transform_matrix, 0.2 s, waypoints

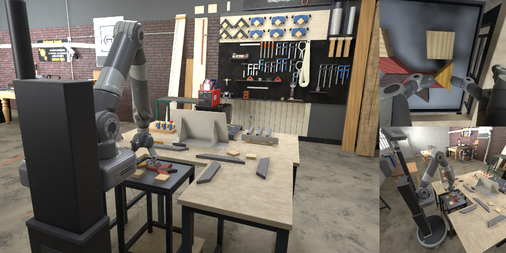R 455 76 35, 1 4 -100, 0 100 4, 32, tips 0 -29 158, 30 115 165, 0 26 160, -30 119 162. Base. Camera -596 -610 543, 90 36 -24, 38 -93 1
matrix: -1.000 0.005 0.014 0.455 0.005 0.999 0.042 0.076 -0.014 0.042 -0.999 0.035; gripper: 0.032; thumb: 0.000 -0.029 0.158; index: 0.030 0.115 0.165; middle: 0.000 0.026 0.160; ring: -0.030 0.119 0.162
base: 0.000 0.000 0.000

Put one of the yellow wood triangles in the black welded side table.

matrix: -1.000 0.005 0.013 0.455 0.005 0.999 0.034 0.077 -0.013 0.034 -0.999 0.025; gripper: 0.028; thumb: 0.000 -0.028 0.157; index: 0.030 0.114 0.165; middle: 0.000 0.024 0.159; ring: -0.030 0.118 0.162
base: 0.000 0.000 -0.001
